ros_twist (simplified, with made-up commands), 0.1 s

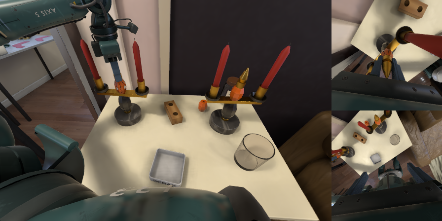R 351 -34 492, 0 0 -100, 0 -100 0, 110. L 409 369 209, 0 0 -100, -65 -76 0, 25. Base. Head 26 45. Camera 103 35 455, 64 31 -70, 43 -90 0

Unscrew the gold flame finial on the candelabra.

right_twist: {linear: {x: 0.000, y: 0.000, z: 0.000}, angular: {x: 0.00, y: 0.00, z: 0.00}}
right_gripper: {position: 0.110}
left_twist: {linear: {x: -0.004, y: -0.003, z: 0.002}, angular: {x: 0.00, y: 0.00, z: 2.08}}
left_gripper: {position: 0.018}
cmd_vel: {linear: {x: 0.000, y: 0.000}, angular: {z: 0.00}}
head: {pan: 0.00, tilt: 0.00}
